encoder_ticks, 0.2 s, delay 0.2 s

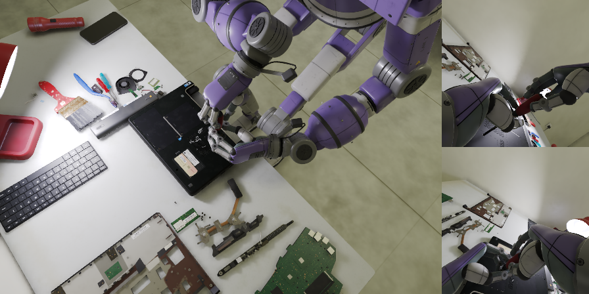R joints 49 4 -69 122 -27 -108 66, 357 70 154, 4 3 -100, 99 -12 4, 15, tips 15 34 123, 23 62 124, 2 66 125, -10 43 55. L joints 10 15 -9 93 139 -40 -49, 367 63 106, 21 -98 -2, -98 -21 -5, 9, tips 16 -30 125, 21 -55 126, 4 -54 125, -10 -35 99. Torso joints 229. Base. Camera 655 340 788, -35 -30 -89, -76 65 8
2608,2099,1264,3432,1743,822,2797,15,15,34,123,23,62,124,2,66,125,-10,43,55,2160,2223,1947,3108,3631,1588,1491,9,16,-30,125,21,-55,126,4,-54,125,-10,-35,99,229,0,0,2048

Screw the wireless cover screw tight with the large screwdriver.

2693,2251,1268,3522,2008,1020,2568,40,15,20,123,24,73,125,5,74,125,-10,40,64,2160,2224,1947,3108,3631,1588,1492,9,16,-30,124,21,-55,126,4,-54,124,-10,-35,99,229,0,0,2048
